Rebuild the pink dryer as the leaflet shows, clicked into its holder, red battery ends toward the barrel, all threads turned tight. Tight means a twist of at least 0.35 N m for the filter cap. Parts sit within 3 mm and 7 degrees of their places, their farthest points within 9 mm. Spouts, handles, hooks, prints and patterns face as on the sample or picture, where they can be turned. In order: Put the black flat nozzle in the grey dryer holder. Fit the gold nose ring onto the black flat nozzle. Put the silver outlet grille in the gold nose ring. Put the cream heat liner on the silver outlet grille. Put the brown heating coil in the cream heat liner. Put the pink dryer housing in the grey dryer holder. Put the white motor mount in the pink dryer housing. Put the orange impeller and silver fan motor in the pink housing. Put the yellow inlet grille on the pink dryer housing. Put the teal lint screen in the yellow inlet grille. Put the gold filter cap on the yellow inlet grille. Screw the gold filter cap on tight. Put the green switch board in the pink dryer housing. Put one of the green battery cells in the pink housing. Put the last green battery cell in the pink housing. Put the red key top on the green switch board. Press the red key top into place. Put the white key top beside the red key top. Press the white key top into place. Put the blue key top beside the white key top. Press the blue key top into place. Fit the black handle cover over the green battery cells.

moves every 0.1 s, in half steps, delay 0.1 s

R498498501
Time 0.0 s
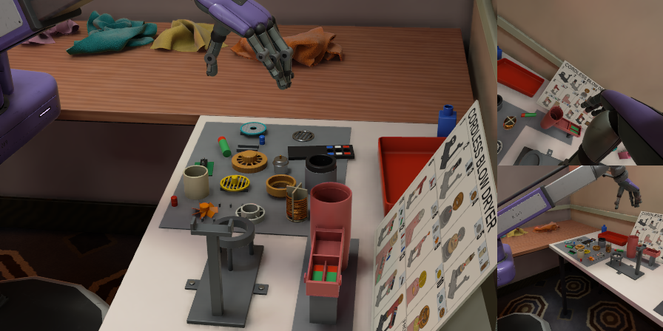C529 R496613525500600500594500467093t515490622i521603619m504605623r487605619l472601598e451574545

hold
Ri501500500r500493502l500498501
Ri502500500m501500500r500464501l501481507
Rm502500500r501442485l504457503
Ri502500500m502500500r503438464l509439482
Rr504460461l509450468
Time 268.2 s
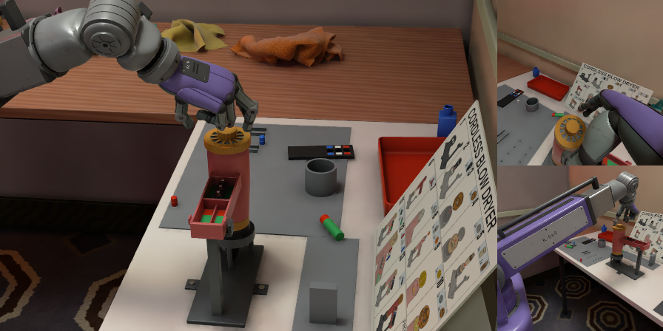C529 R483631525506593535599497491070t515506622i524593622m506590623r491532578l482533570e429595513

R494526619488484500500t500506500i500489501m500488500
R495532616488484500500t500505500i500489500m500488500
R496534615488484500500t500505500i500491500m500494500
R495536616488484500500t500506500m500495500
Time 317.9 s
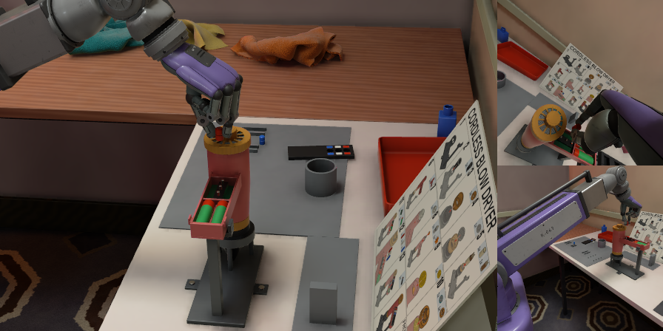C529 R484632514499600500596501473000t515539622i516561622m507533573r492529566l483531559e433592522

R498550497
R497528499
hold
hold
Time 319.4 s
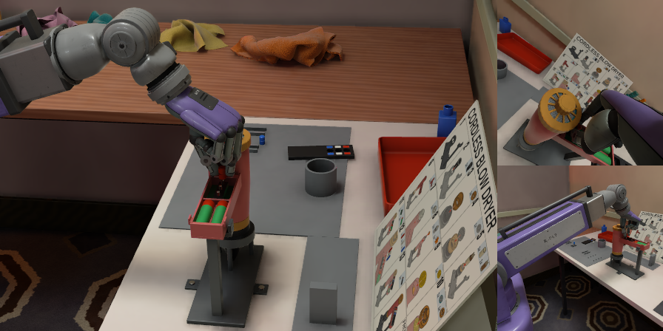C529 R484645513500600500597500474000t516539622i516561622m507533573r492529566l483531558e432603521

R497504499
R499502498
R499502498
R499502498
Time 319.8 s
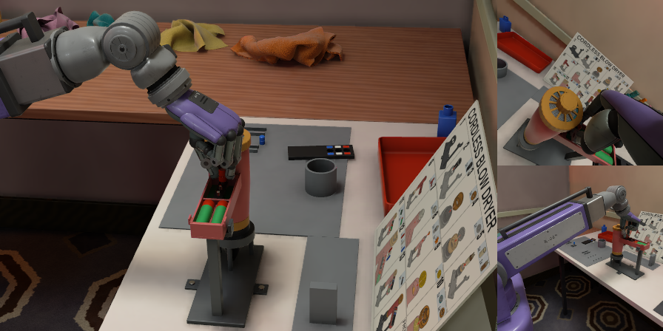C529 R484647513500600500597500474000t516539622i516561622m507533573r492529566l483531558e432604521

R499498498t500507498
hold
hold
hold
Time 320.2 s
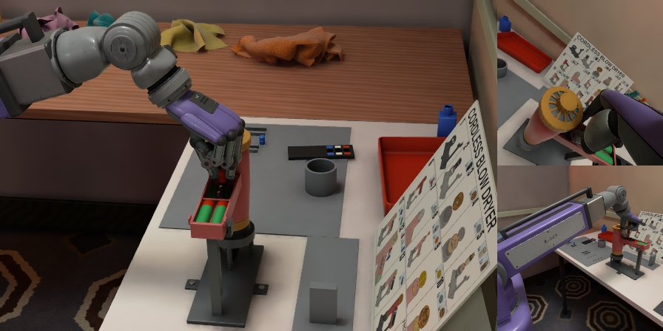C529 R484647513500600500597500474000t516539622i516561622m507533573r492529566l483531558e432604521

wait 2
Rt500506497i500496499
Rt500502499i500498500r500500499
R497500499t500499500i500501500r501500500l501500500
Rr499500500l499500500
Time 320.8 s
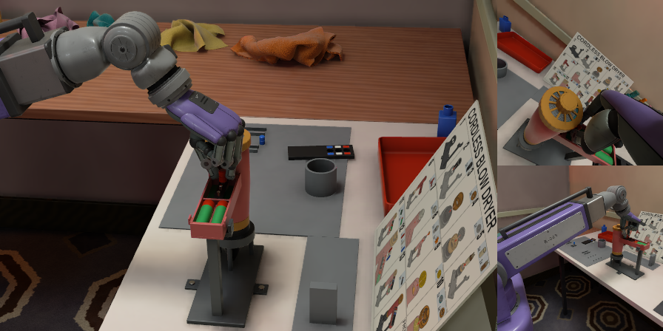C529 R484647513500600500597500474000t516538622i516561622m507533573r492529566l483531558e432604521

Rt500499500i500501500r499500500l499500500
Rt500499500i500501500r499500500l500500501
Rt500497500i499503500l501500500
Rt500494500i499505501m500501503r500500503l501500503
Ri500503501m500501507r500501505l501501506
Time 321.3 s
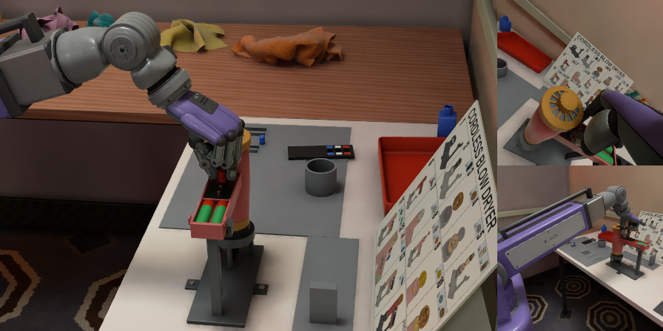C529 R484647513500600500597500474000t516536622i516564622m507533573r491529566l482530558e432604521

Ri500501500m500502506r500501506l500501506
Ri500498500m499502509r500502505l500501503
Rm499502507r500501503l500500505
R499498498500502500500r500501503l501500505
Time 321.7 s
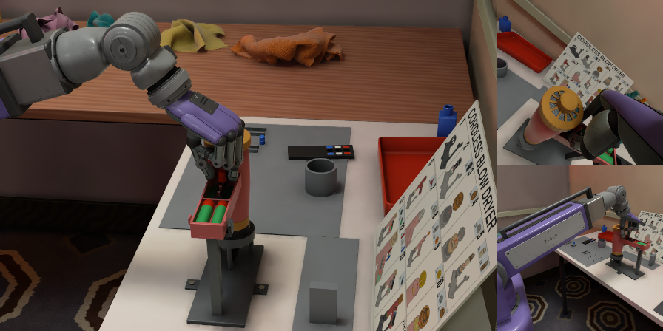C529 R484647513500600500597500474004t515531622i515565623m506535581r492531573l482531564e432604521

Rm500501504l500501502
R497496499500500500500r500500502l500501502
R497486499r500500502l500501502
R497474499l500501504
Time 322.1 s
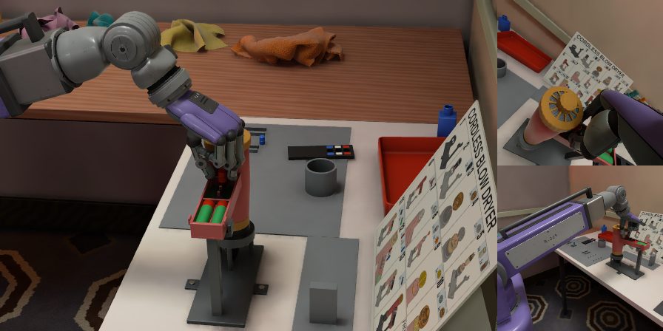C529 R484646513500600500596500474004t515531622i515565623m506536587r492531577l482532568e432603521

R497468499l500501502
R494468499l500500502
R487476499507500500500
R478486500513500498500
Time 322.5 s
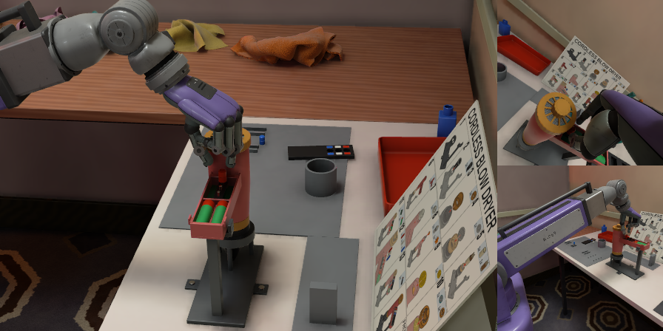C529 R483641513500600500596500474004t515531622i515565623m506536587r492531578l482532570e432600521

R476494499513500498500
R478498500
R487500499
hold
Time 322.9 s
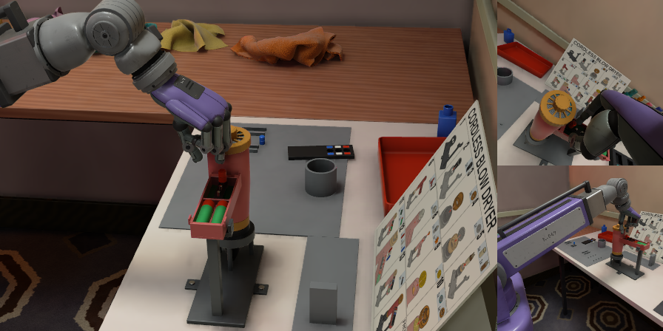C529 R479640514501600507596501474004t515531622i515565623m506536587r492531578l482532571e428599519

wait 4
R497504499
R497512499
R499514498
R499510498
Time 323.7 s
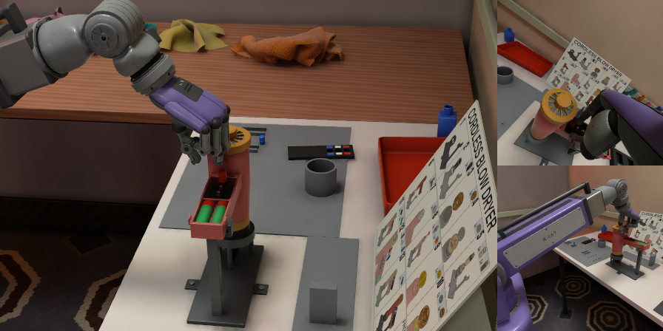C529 R479642514501600507596501474004t515531622i515565623m506536587r492531578l482532571e428600519

R499510498
R497512499
R497514499
R497516499
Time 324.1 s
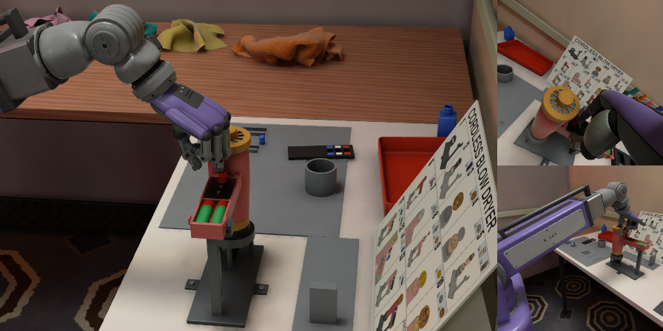C529 R479644514501600507596501474004t515531622i515564623m506536587r492531578l482532571e428602519

R499516498
R499516498
hold
R497514499i500501500
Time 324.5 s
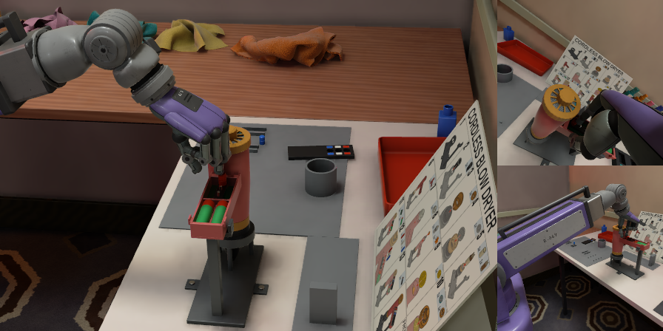C529 R479644513502600507596500474004t515531622i515564622m506536587r492531578l482532571e427603519

R497504499
R497496499
hold
hold
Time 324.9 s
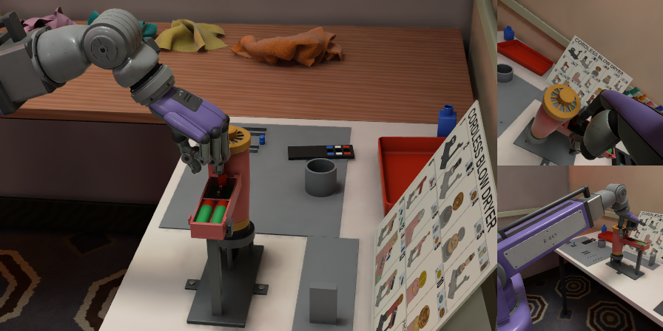C529 R479644513502600507596500474005t515531622i515565623m506536587r492531578l482532571e427603519

R499502498
R499506498
R499510498
R499514498
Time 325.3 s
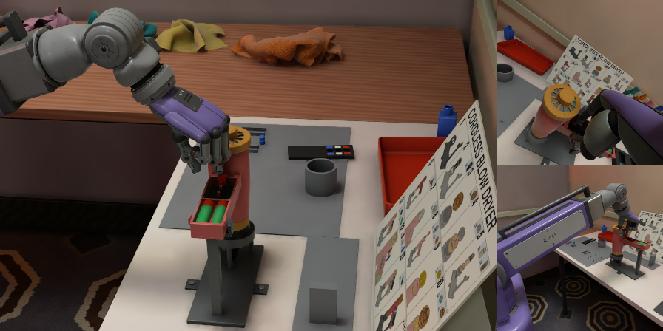C529 R479644513501600507596500474004t515531622i516564623m506536587r492531578l482532571e427603519

R497518499
R497522499
hold
hold
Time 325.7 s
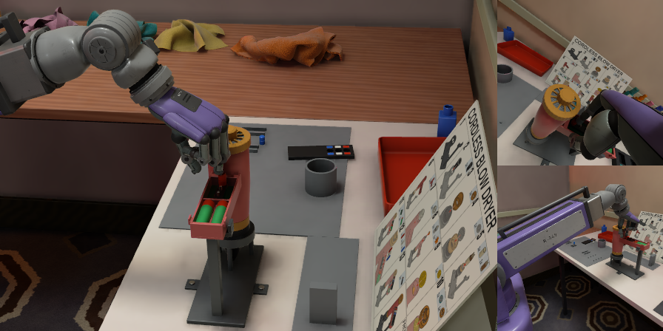C529 R479644513503600507596499474004t515531622i516564623m506536587r492531578l482532571e427603519

R500506500
R500490500
R500478500
R499468498
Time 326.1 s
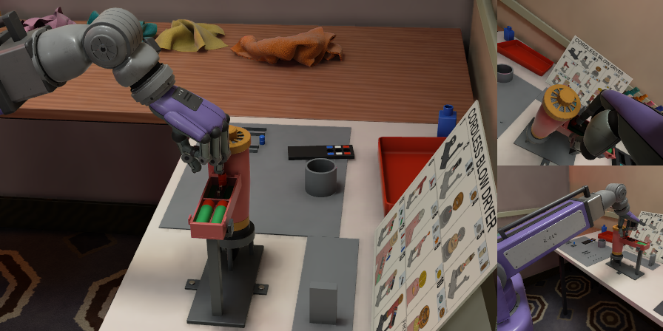C529 R479644514501600507596500474005t515531622i515565623m506536587r492531578l482532571e427603519

R499476498
hold
hold
hold
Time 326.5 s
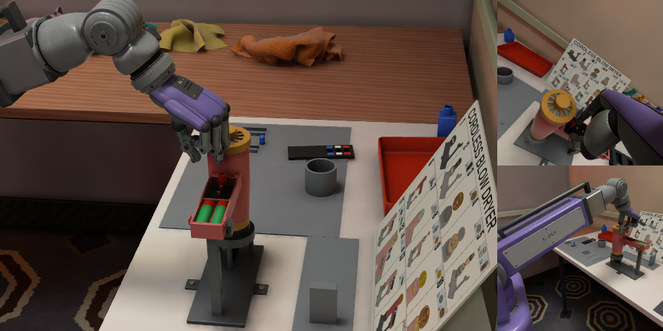C529 R479640513501600507596501474005t515531622i515565623m506536587r492531578l482532571e428599519

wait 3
R498482501t500499500i500501500
R502464506
R510450522
R523448542499498498500
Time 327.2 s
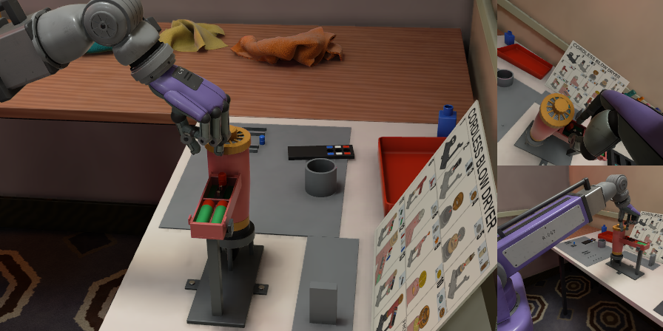C529 R480636515501600507596501474006t515530622i515565623m506536587r492531578l482532571e428596519

R536460570497498499500
R548480591498496501500
R554502604498496501500
R555518605499496498500
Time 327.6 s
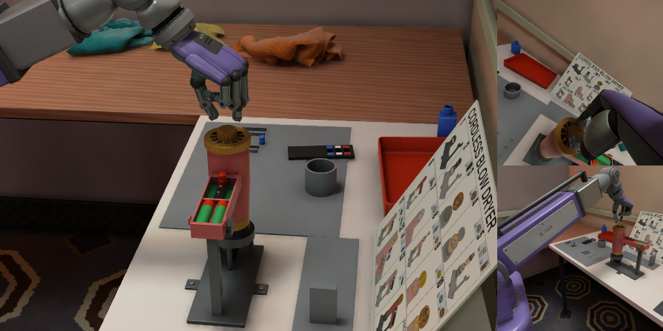C529 R487629529500600505597501475006t515530622i515566623m506536587r492531578l482532571e435589529

R554530604499496498500
R552536602499496498500
R553540599497496499500
R549546597
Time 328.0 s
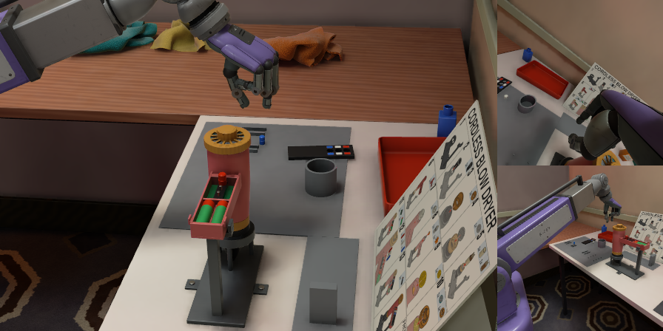C529 R499636550500600504597501478006t515530622i515566623m506536587r492531578l482532571e445593547

R548550595499496498500
R548552595499496498500
R550556594499496498500
R548560591
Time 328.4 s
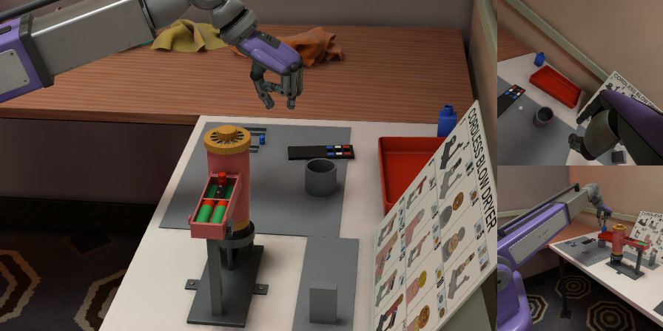C529 R509646570500600502598500480006t515530622i515566623m506536587r492531578l482532571e455601563

R545564587500496500500
R544566586499496498500
R541570581499496498500
R537574574
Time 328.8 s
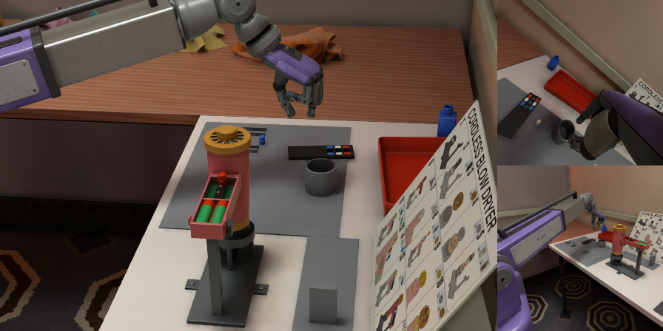C529 R518660587500600501598500482006t515530622i515566623m506536587r492531578l482532571e465612579

R529570560500498500500
R522562545
R512550526
R506538513
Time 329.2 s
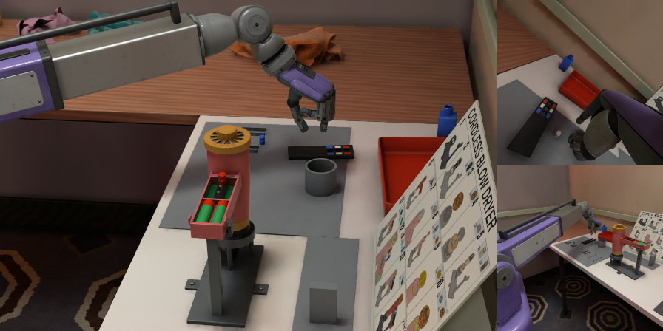C529 R524674599500600500599500483006t515530622i515566623m506536587r492531578l482532571e472624590

R501518504
hold
hold
hold
hold
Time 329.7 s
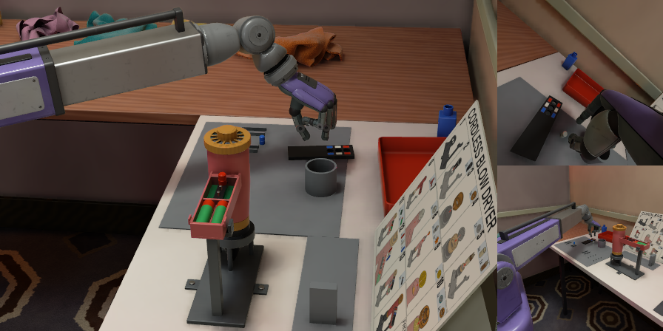C529 R525677600500600501599500484006t515530622i515566623m506536587r492531578l482532571e473628592

hold
R498496497
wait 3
R499516498
R499534498
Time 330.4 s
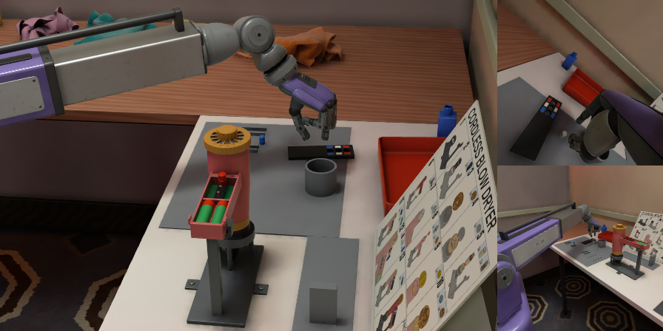C529 R525677600500600501599500484006t515530622i515566623m506536587r492531578l482532571e473628592

R499546498499500498500
R497544499
R497540499
R497532499
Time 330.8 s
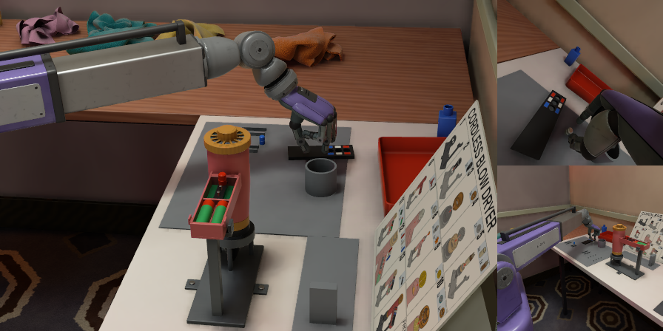C529 R525686600501600500599499484006t515530622i515566623m506536587r492531578l482532571e473637592

R499524498
R499516498
hold
hold
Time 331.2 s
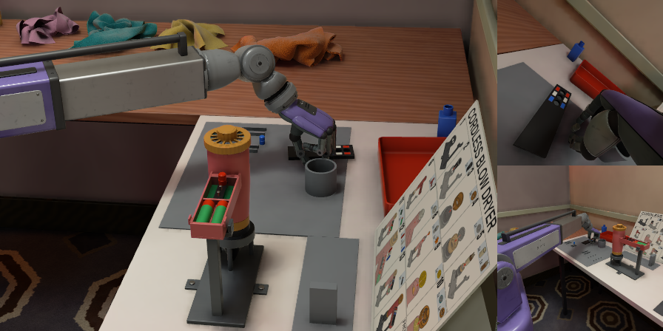C529 R525691599501600500599499484006t515530622i515566623m506536587r492531578l482532571e473640592

R497498499
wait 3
Rt500503500i500498500
Rt500506500i501495499
hold
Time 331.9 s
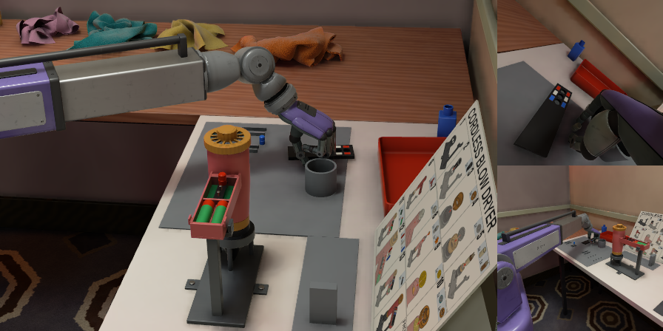C529 R525692600501600500599499484004t515531622i516565623m506536587r492531578l482532571e472641592

Rt499505500
Rt499504500i499502501
Rt500505500i499503501
Rt500503499i499504501
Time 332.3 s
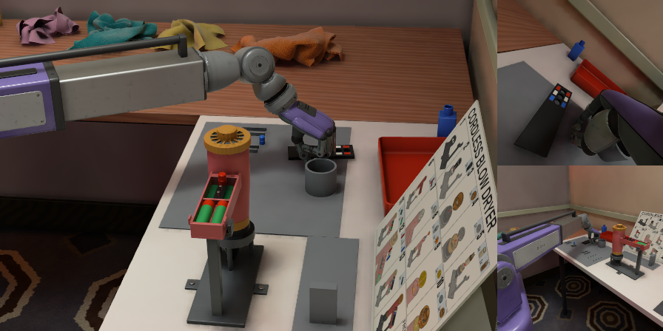C529 R525692600501600500599499484000t515537622i516563622m506536587r492531578l482532571e472641592

Rt501508497i501496499m500499497r500499497l501500498
Rt501509497i501493499m500498496r500499496l502499496
Rt500501500i500501500m500500501r499500500l500501501
Rt500502499i500499500m500500501r500500501l500501501
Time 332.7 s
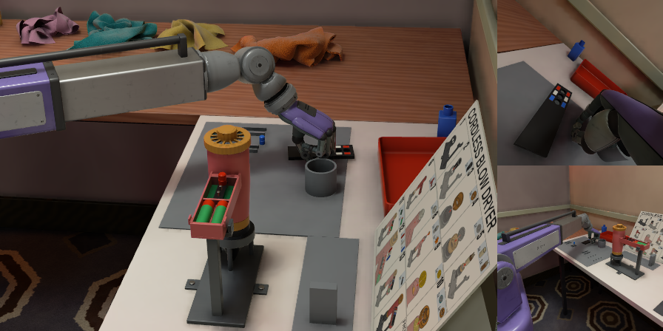C529 R525692600501600500599499484000t515540622i516563622m506536585r492531576l482531568e472641592

Rt501506497i501495499m500499496r500499497l501500499
Rl502499496
Rt501507498i501493499
Rt500506498m501498496r500499496l502499496
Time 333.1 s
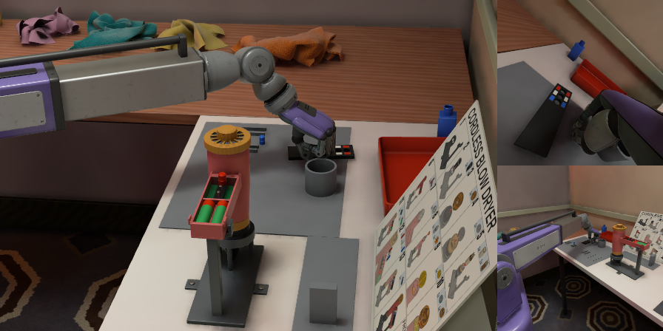C529 R525692600501600500599499484000t516540621i516563622m506535583r492530574l482531566e472641592

Rm501499496r500499496l501500496
R499494498t500507498m500499496r500499496
R498480497m500499496r500499496l501500497
R498464494m500499496r500499496l501500497
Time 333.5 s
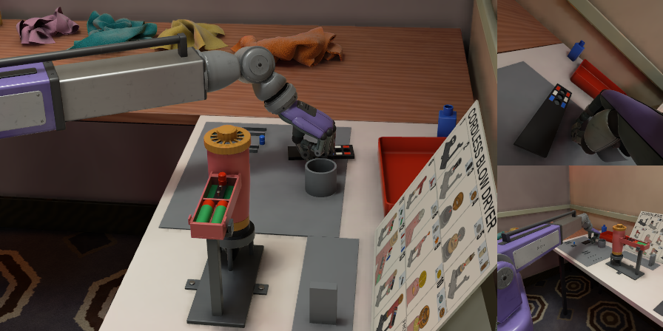C529 R525690599501600500599499484000t515540622i516562622m506534579r492529570l483531562e472640592

R495446482t501508497m500499496r500500496
R491436465m500499496
R487424447500502500500
R483418434
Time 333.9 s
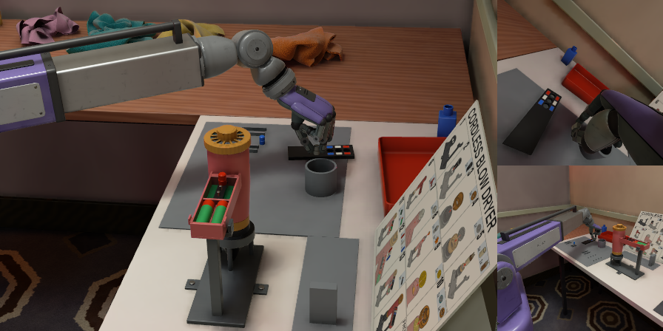C529 R524679593501600500599499483000t515540622i516562622m507533574r492529567l483531559e471630586

R478414426500502500500m500499498r500501498
R475418421
R473420419498502501500
R472422418498504501500
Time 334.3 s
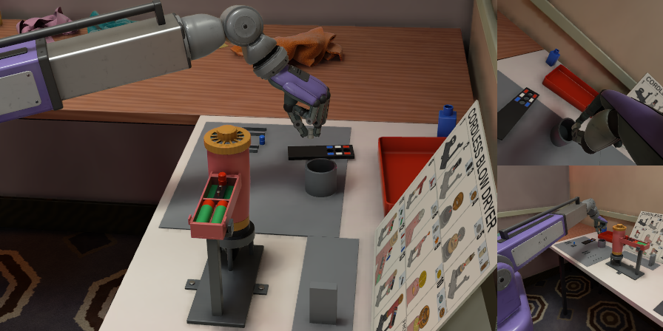C529 R519662578501600500598499482000t515540622i516562622m507533573r492529566l483531559e466616574

R470424417
R467426417500502500500
R465430413500502500500
R462432413500504500500
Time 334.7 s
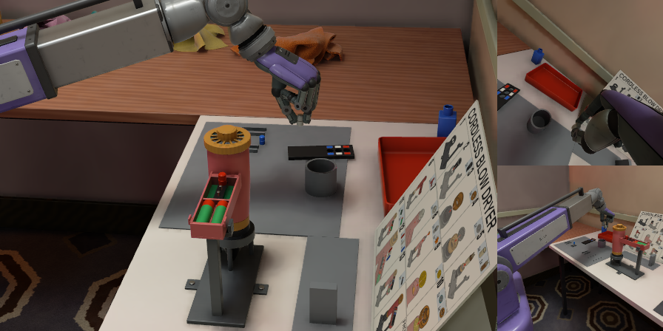C529 R514650564501600500598499480000t515540622i516562622m507532573r492529566l483531559e462607563

R459434412
R456438411
R454442411498502501500
R450446409499504503500
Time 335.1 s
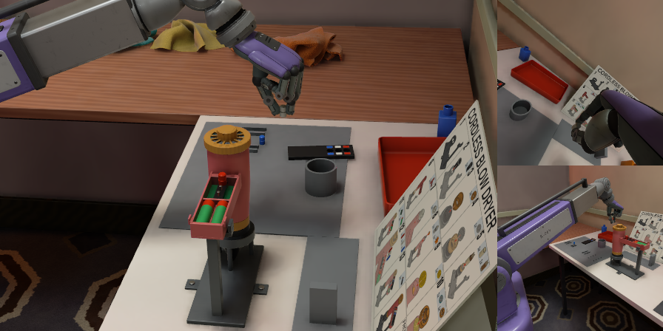C529 R505636544501600500598499479000t515540622i516562622m507532573r492529566l483531559e453594546

R446452406
R443460406500504500500
R441472407
R440486405t502508497r499500498
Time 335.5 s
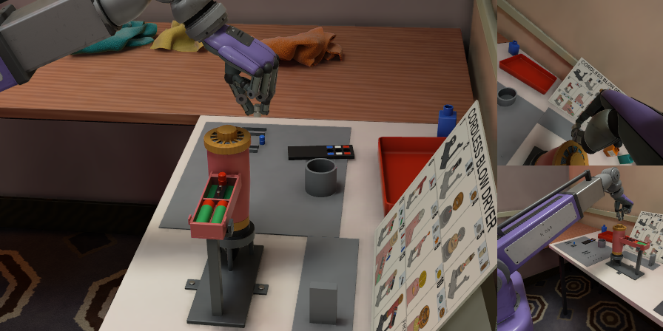C529 R496629528500600500597500476000t515540622i516562622m507532573r492529566l483531559e446589534

R442512411498502501500
R446536421
R459554445
R475562466500502500500
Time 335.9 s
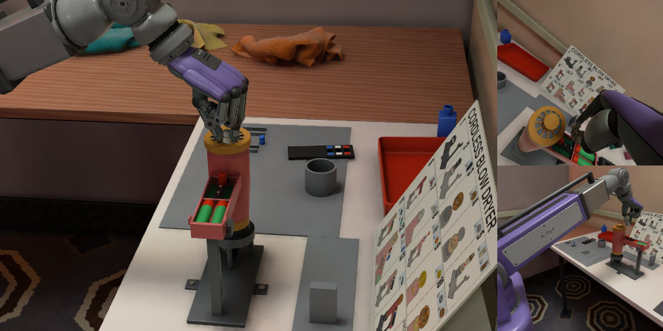C529 R484634511500600500597500476000t516540622i516562622m507532573r492529566l483531558e433593519

R488554486
R496540493
R496522498
hold
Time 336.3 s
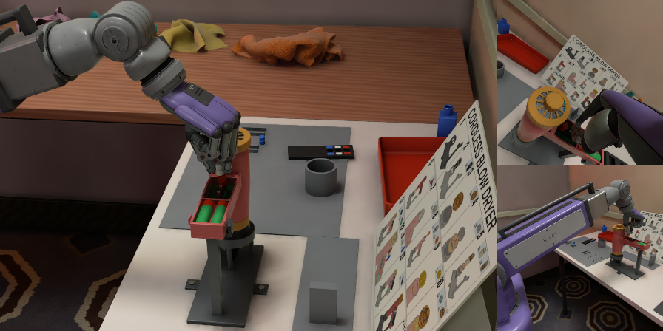C529 R483642509500600500597500475000t516540622i516562622m507532573r492529566l483531558e431600517

hold
hold
hold
R500498500500502500500
hold
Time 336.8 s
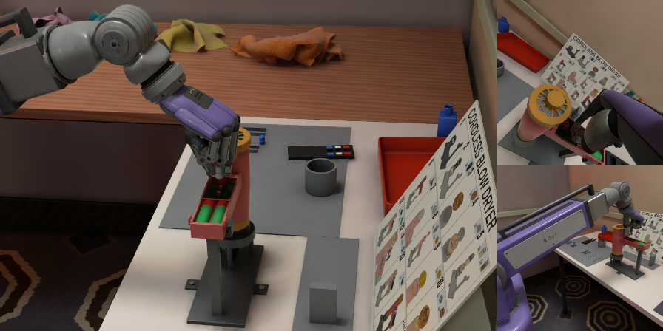C529 R483643509500600500597500474000t516540622i516562622m507532573r492529566l483531558e431601518

hold
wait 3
R496502498
R496506498
R498510497
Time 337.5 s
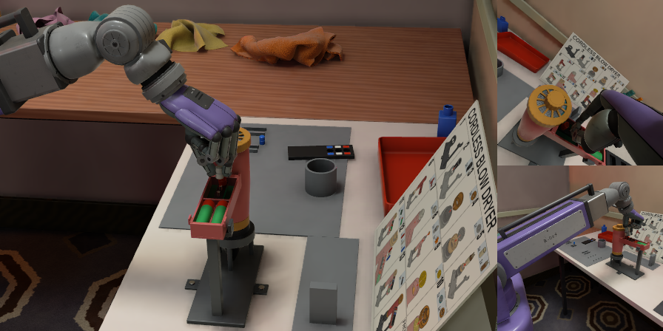C529 R483643509500600500597500474000t516540622i516562622m507532573r492529566l483531558e431601518

R498510497
R499508498
R497506499
R497506499
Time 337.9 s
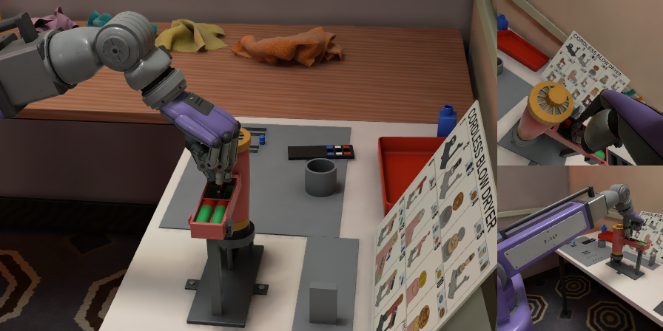C529 R483645509500600500597500474000t516540622i516562622m507532573r492529566l483531558e431603518

R497504499
R499504498
hold
hold
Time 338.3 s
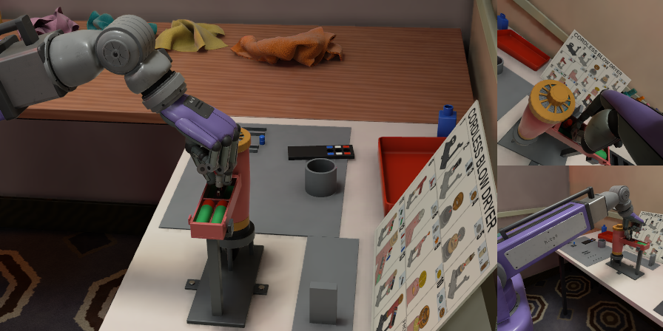C529 R483647509500600500597500474000t516540622i516562622m507532573r492529566l483531558e431604518

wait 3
R497502499
hold
R499498498
hold
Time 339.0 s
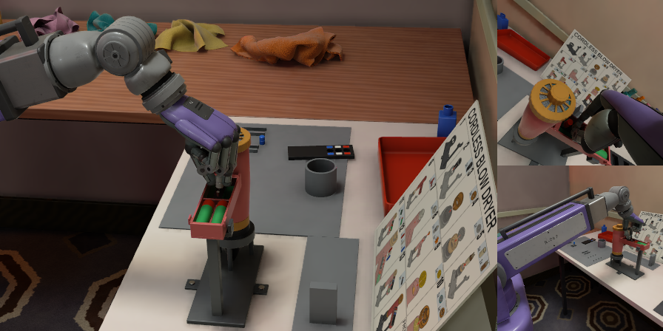C529 R482647509500600500597500474000t516540622i516562622m507532573r492529566l483531558e431604518

hold
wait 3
Rt501506498i500495499l500500501
R498498501t501503499i500498500r500500499
Rt500499500i500501500r500500501l501500500
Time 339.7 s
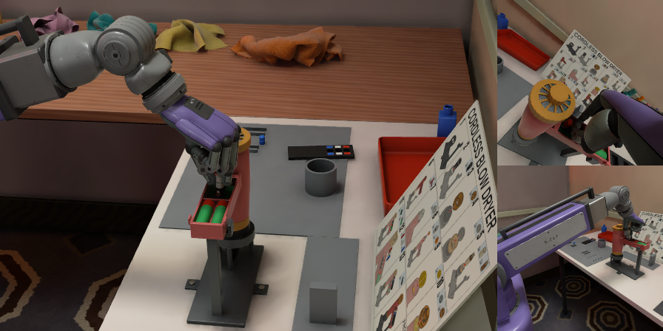C529 R483647509500600500597500474000t516540622i516562622m507532573r492529566l483531559e431604518

R497500499r500500501l501500500
Rt500499500i500501500r500500499
Rt500499500i500501500r500500499
Rt500498500i500502500
Rt500496500i499504501
